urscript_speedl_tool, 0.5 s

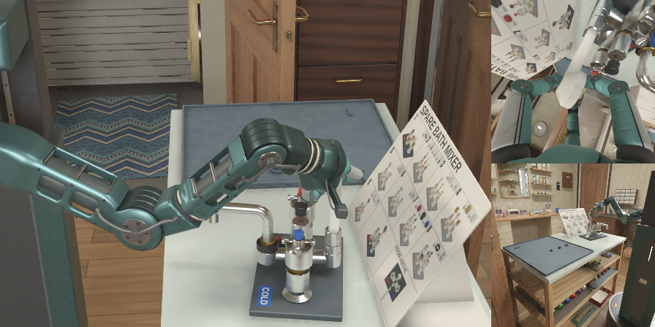R 146 730 1266, 23 66 72, -96 5 26, 32, tips 0 -29 153, 19 11 150, -19 11 151. Base. Camera 956, 0 48 88, 100 1 0

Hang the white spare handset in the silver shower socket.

speedl(in_tool([0.003, -0.003, -0.004, -0.23, -0.02, -0.22]), a=5)
rq_move(227)
set_thumb([0.000, 0.000, 0.000])
set_index([-0.006, 0.002, -0.002])
set_middle([0.006, 0.003, -0.002])
set_base([0.000, 0.000, 0.000])
